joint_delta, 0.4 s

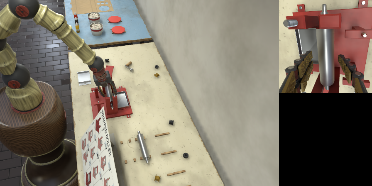R joints 4 -7 47 109 22 20 65, 488 5 112, 21 12 -97, -98 1 -21, 62. Torso joints 221. Base. Camera 383 -959 1176, 20 64 -74, 97 -26 4

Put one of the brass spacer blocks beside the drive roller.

R470491446497437526569500 B500500500
